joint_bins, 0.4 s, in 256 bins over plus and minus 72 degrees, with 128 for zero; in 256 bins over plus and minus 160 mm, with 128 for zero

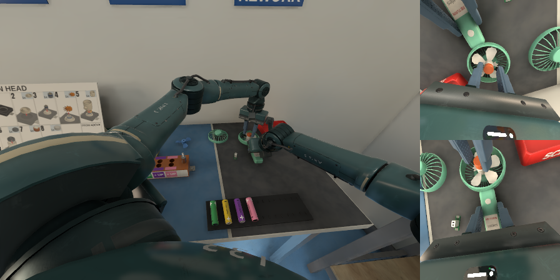R joints 86 -13 -104 56 -103 46 -149, 554 213 21, 40 42 -82, 73 -69 0, 33. L joints 94 29 -105 49 101 -83 -153, 617 284 47, -1 1 -100, -14 99 1, 31. Torso joints 322. Base. Head 42 39. Camera 91 57 441, 57 52 -63, 67 -74 0

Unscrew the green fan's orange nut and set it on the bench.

128 128 128 128 128 128 128 1 128 128 128 129 128 128 128 0 128 128 128 128 128 128
